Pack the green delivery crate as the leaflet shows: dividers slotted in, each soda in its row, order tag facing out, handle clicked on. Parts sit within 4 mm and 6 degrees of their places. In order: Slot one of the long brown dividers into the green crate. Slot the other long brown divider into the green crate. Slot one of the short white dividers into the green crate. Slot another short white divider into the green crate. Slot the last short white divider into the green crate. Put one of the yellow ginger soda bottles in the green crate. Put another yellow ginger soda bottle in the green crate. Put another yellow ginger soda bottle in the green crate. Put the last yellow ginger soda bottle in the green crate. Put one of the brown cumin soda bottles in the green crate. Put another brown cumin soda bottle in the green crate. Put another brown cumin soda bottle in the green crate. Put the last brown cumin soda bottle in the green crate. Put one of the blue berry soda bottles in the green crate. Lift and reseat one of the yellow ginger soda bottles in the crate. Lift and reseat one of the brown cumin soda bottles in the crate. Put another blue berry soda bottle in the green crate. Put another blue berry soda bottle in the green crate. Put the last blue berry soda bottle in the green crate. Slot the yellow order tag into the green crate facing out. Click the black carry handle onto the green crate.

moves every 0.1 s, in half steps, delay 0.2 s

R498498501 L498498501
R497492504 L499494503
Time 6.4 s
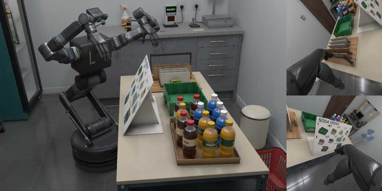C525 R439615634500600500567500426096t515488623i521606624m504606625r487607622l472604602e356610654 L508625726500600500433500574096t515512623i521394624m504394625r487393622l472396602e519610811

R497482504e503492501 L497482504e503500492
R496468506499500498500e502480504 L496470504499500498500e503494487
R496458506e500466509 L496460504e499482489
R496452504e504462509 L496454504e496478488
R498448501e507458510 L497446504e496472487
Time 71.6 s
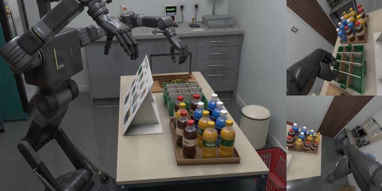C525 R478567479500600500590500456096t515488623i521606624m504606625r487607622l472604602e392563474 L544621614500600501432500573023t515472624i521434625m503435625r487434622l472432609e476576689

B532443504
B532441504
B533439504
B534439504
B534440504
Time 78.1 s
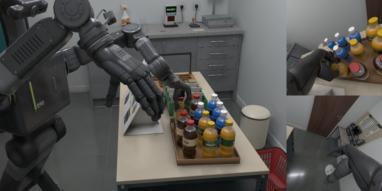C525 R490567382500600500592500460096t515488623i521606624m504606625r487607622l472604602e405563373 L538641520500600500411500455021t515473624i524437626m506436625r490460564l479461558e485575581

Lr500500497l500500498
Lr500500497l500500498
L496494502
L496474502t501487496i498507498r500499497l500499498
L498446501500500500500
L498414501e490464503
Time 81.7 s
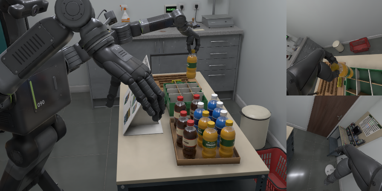C525 R491567382500600500592500460096t515488623i521606624m504606625r487607622l472604602e405563373 L568612628499600500419499442020t515472624i524437626m507435625r490457556l478458551e471576600

hold
hold
hold
L498496496
hold
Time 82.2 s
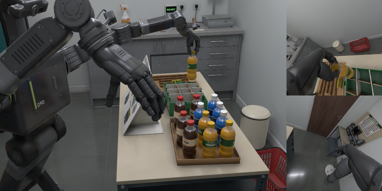C525 R490567382500600500592500460096t515488623i521606624m504606625r487607622l472604602e405563373 L568613629500600500419500442020t515472624i524437626m507435625r490457556l478458551e470577601

L496494496
hold
hold
hold
L494502496
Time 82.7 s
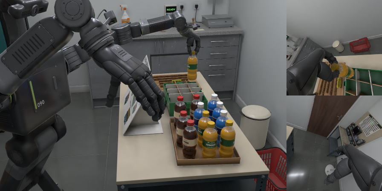C525 R491567382500600500592500460096t515488623i521606624m504606625r487607622l472604602e405563373 L568613628500600500419500442020t515472624i524437626m507435625r490457556l478458551e470577601

L492510493502500499500
L493526495
L496540496
L496556500
L497562499
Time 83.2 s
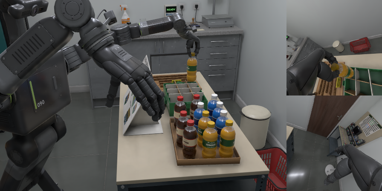C525 R490567382500600500592500460096t515488623i521606624m504606625r487607622l472604602e405563373 L567617627500600501419501442020t515472624i524437626m507435625r490457556l478458551e469578603

L496564497
L496558497
L496544497
L495532498t502487497i499507498m499508497
L495518498
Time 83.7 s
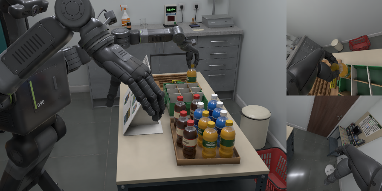C525 R491567382500600500592500460096t515488623i521606624m504606625r487607622l472604602e405563373 L567634627500600501419501442020t515472624i524437626m507435625r490457556l478458551e468584604

L497508499
hold
hold
hold
hold
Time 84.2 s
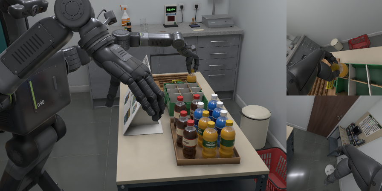C525 R491567382500600500592500460096t515488623i521606624m504606625r487607622l472604602e405563373 L567640627500600501419501442020t516472624i524437626m506436625r490457556l478458551e468586604

Lt500487496m500506497
L496494500
hold
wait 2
L496496497t500493498i500503499m500503499
Lt501500500i500501500m500501500
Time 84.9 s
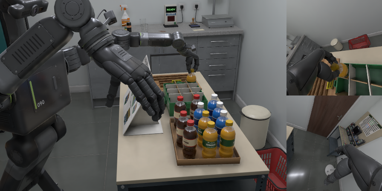C525 R491567382500600500592500460096t515488623i521606624m504606625r487607622l472604602e405563373 L567640628500600501419501442020t516472624i524437626m506436625r490457556l478458551e468586604

Lt500501500i500499500m500499500
L496488500t500501500i500498500m500498500e501492497
L496466500t500502500i500498500m500498500e497486499
L496444491t500502500i500497500m500497500e500482500
L495438462500502500500t499507500i500491500m500493500r500502504l501502502
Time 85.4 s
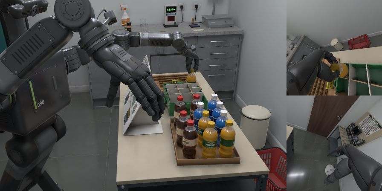C525 R490567382500600500592500460096t515488623i521606624m504606625r487607622l472604602e405563373 L567640628500600501419501442024t516474624i524435626m506434625r490457556l478458551e468585604

L492446430500504500500m500493500r500501504l501502503
L489466407500506500500r500502507l501502506
L489488396500506500500r500500504
L490498389500506500500r500499503l500501503
L489498387500506500500r500500502l500500502
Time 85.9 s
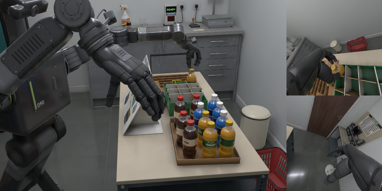C525 R490567382500600500592500460096t515488623i521606624m504606625r487607622l472604602e405563373 L566627615501600501417501444039t515480624i524426626m506426625r490459560l479460555e466582606

L489498387498508501500l500500502e513484485
L490498389498508501500
L488496390498506501500r500501501
L488496390501506502500
L490498389501508502500r500501501
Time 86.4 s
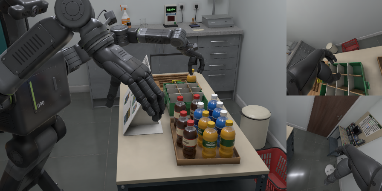C525 R491568382500600500592500460096t515488623i521606624m504606625r487607622l472604602e405563373 L564627585501600501414501449040t515481624i524425626m506426625r490459564l478461559e469579603

L490498389498508501500r500500501
L488498390498506501500e533482454
L488498390500506500500e531478451
L490498389500508500500e533484446
L490498389500508500500e533488441
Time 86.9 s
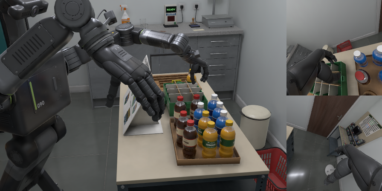C525 R491567382500600500592500460096t515488623i521606624m504606625r487607622l472604602e405563373 L562628556500600501411500454040t515481624i524425626m506426625r490460566l478461559e477576593

L490496389500506500500e532486435
L490496389500506500500e529486432
L489498392498508501500e529492428
L489498392497508499500e526494427
L490500400499506498500e522496427
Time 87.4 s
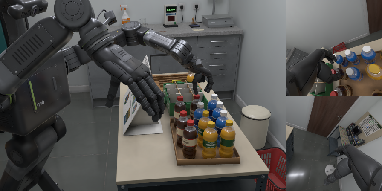C525 R490567382500600500592500460096t515488623i521606624m504606625r487607622l472604602e405563373 L561628527500600501408501460040t515481624i524425626m506426625r490460566l478461559e486572577

L491506411500506500500e519502430
L492520439500504500500e514510451
L494526465e508512471
L496522488e505510487
hold
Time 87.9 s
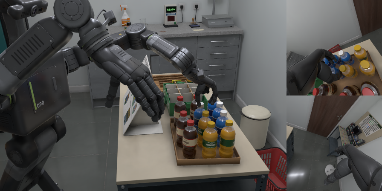C525 R490567381500600500592500460096t515488623i521606624m504606625r487607622l472604602e405563373 L559630502500600501406500465040t515481624i524425626m506426625r490460566l478461559e491572559

hold
hold
hold
hold
hold
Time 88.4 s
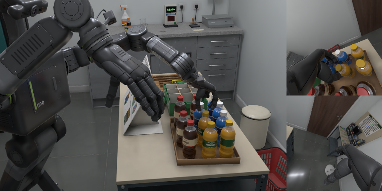C525 R490567382500600500592500460096t515488623i521606624m504606625r487607622l472604602e405563373 L559633500500600500406500465040t515481624i524425626m506426625r490460566l478461559e492573558

L499500503
hold
L499498503
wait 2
L497522499t500495500i500507500m500506500
L496544500t500489500i500513500m500511500
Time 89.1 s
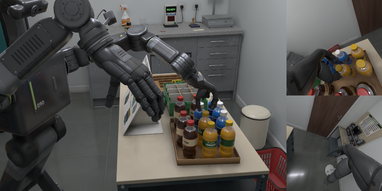C525 R490567382500600500592500460096t515488623i521606624m504606625r487607622l472604602e405563373 L559633500500600500406500465040t515481624i524425626m506426625r490460566l478461559e492573558

L496540500t500489500i500509500m500511500
L498518501498500501500t500494500i499507499m500506499
L498504501t500500499m500501499
Lt500494498i499506498m500503498r500500499l500500499
Lt501488497i499507498m500505498r500500497l501500497
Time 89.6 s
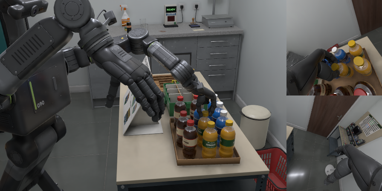C525 R490567382500600500592500460096t515488623i521606624m504606625r487607622l472604602e405563373 L559640500500600500406500465022t515473625i524436626m506435626r490460566l478461559e493576558

Lt501486496i499507498m500506498
Lt501486496r500500497l501499497
Li499507498r500500497
Lt501487497l500499498
Lr500500497l500500498
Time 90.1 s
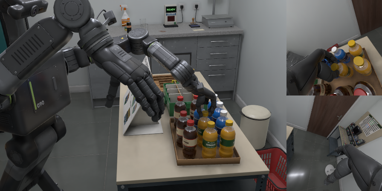C525 R490567382500600500592500460096t515488623i521606624m504606625r487607622l472604602e405563373 L559640500500600500406500465020t515472624i524437625m506436625r490460562l479460556e493577558

L498494501
L498474501r500499497l500499498
L498448501502500499500
L497414499e492460497
L496392500r500499498l500499499e489452496
L496382500e487450495
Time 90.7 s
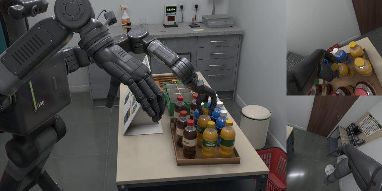C525 R491568382500600500592500460096t515488623i521606624m504606625r487607622l472604602e405563373 L559636500500600500406500465020t515472624i524437625m506436625r490459558l478459552e492575558

L498384501e487456491
L498386501r499498499l500500499e487456487
L499386507e487458487
L501400529e485466505
L503420559e485476528
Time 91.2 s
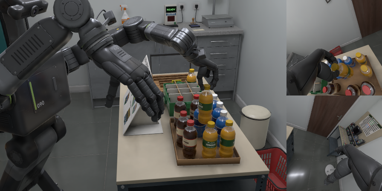C525 R490567382500600500592500460096t515488623i521606624m504606625r487607622l472604602e405563373 L559607500500600500406500465020t515472624i524437625m506436625r490458556l478458551e489562557

L506452589500498500500e484490553
L508480606e482506572
L510496614e482514576
L510496614500498500500e480518572
L508496610e477518567
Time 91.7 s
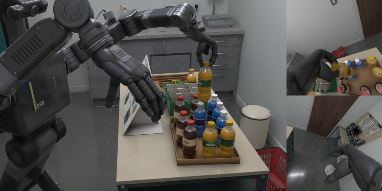C525 R490567381500600500592500460096t515488623i521606624m504606625r487607622l472604602e405563373 L560591517500600500406500465020t515472624i524437625m506436625r489457555l478458551e484557567

L505496609e476518563
L505496609500498500500e475518557
L507496608e476518550
L508500610e475522548
L507504608502498499500e477522543
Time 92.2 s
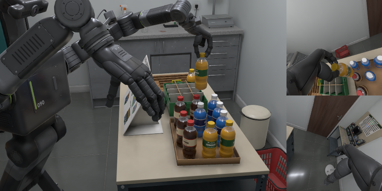C525 R490567382500600500592500460096t515488623i521606624m504606625r487607622l472604602e405563373 L563591547500600500407500464020t515472624i524437625m506436625r489457555l478458551e478562585

L506514606e478524540
L506524606e478526538
L507530604500498500500e478528533
L506532602e485530528
L505532600e485524523
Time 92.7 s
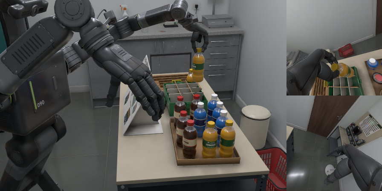C525 R491567382500600500592500460096t515488623i521606624m504606625r487607622l472604602e405563373 L565595577500600501407500462020t515472624i524437625m506436625r489457555l478458551e472568597

L505534600e487522520
L505536591501498497500e492522515
L504540581e495520512
L502540553e497514508
L498536528
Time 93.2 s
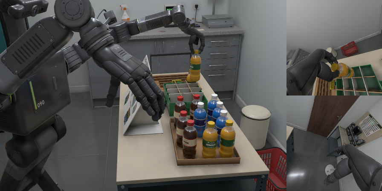C525 R490567382500600500592500460096t515488623i521606624m504606625r487607622l472604602e405563373 L567605604500600500408500461020t515472624i524437625m506436625r489457555l478458551e468575603

L497520508
hold
hold
hold
hold
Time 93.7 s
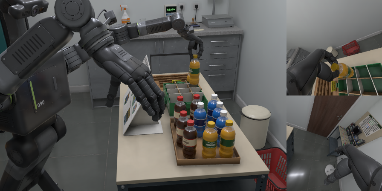C525 R491567382500600500592500460096t515488623i521606624m504606625r487607622l472604602e405563373 L568614612500600500408500461020t515472624i524437625m506436625r489457555l478458551e467578604

hold
L495494498
hold
hold
L496494497
hold
